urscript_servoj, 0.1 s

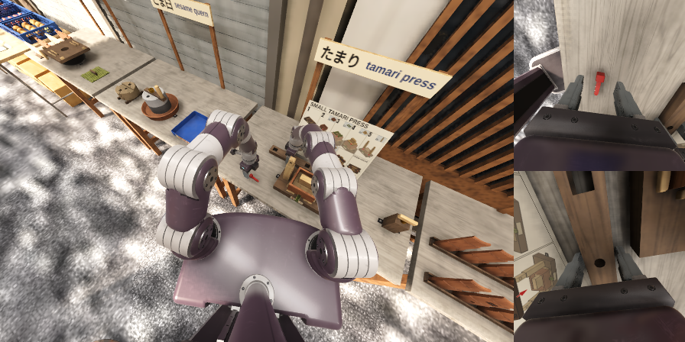R joints -8 83 7 46 0 43 -56, 583 -119 18, 0 0 -100, -90 44 0, 59. L joints -13 38 53 67 1 22 -109, 440 100 59, -1 -1 -100, 86 -50 0, 56. Torso joints 812. Base. Camera 9 8 870, 48 6 -88, 13 -99 0
servoj([-0.1341, 1.4528, 0.1293, 0.8090, 0.0005, 0.7505, -0.9838]) # right
rq_move(94) # right
servoj([-0.2258, 0.6659, 0.9254, 1.1698, 0.0242, 0.3811, -1.8959]) # left
rq_move(102) # left
set_torso([0.812])
set_base([0.000, 0.000, 0.0000])

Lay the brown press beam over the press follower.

servoj([-0.1356, 1.4558, 0.1274, 0.8056, 0.0008, 0.7539, -0.9825]) # right
rq_move(203) # right
set_base([0.000, 0.000, 0.0004])
